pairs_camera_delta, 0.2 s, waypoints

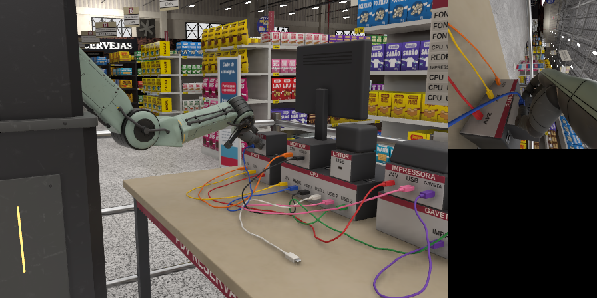R 118 -11 1461, 62 55 55, -46 -32 83, 2, tips 20 40 128, 25 68 131, 8 54 75, -13 52 67. Base. Camera 382, -1 -98 -18

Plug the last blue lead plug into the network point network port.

position x=+4 y=-1 z=+1 rotation rx=+0.1 ry=+0.0 rz=+0.0 grip=-2 thumb thumb_x=+1 thumb_y=+9 thumb_z=-3 index index_x=+1 index_y=-9 index_z=-5 middle middle_x=+0 middle_y=+0 middle_z=+0 ring ring_x=+0 ring_y=+0 ring_z=+0
